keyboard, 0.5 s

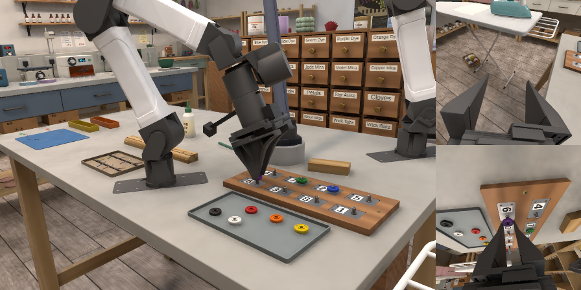R 64 253 649, 34 91 -23, 59 -2 81, 21. L 549 177 614, -24 41 -88, -92 19 34, 75. Camera 290, -1 29 96, 100 5 0

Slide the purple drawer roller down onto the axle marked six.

R> f3 j1 x10
